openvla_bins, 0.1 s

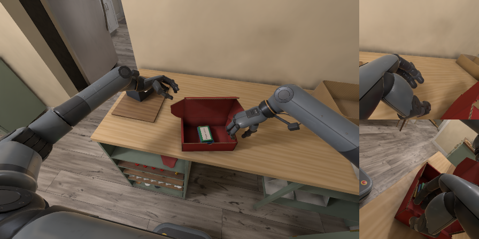R 240 64 615, 0 65 76, -100 -1 1, 25, tips 17 27 123, 26 69 124, 6 69 124, -13 40 66. L -30 -119 681, 79 58 18, -39 71 -58, 37, tips 17 -20 123, 26 -73 124, 6 -74 124, -13 -41 67. Base. Head 12 50. Camera 1409, 0 -64 -77

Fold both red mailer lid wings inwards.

127 132 135 128 128 127 59 128 129 128 128 128 128 128 127 129 128 128 128 128 128 128 128 128 128 100 128 128 128 128 128 128 128 128 128 128 128 128 128 128 128 128 128
